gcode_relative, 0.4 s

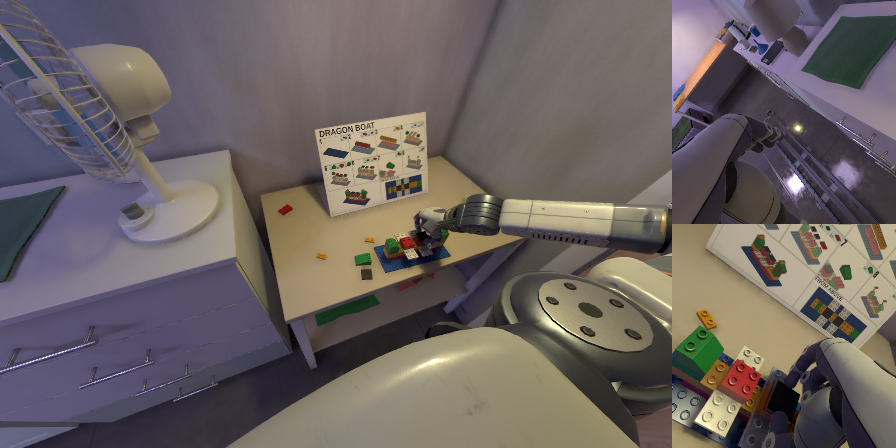R 357 -470 71, 0 1 -100, 97 -24 0, 16, tips 17 25 107, 17 67 108, 6 45 63, -10 43 56, -22 42 51. L 323 242 522, -5 4 -100, -45 -89 -2, 96, tips 15 12 123, 21 -106 124, 4 -106 125, -13 -107 122, -28 -104 102. Base. Head -29 48. Camera 119 -38 600, 58 -33 -74, -49 -87 0

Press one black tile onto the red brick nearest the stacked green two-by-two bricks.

T1 G91 G1 X1.4 Y2.4 Z-0.2 A0.0 B0.0 C0.0 S0.8
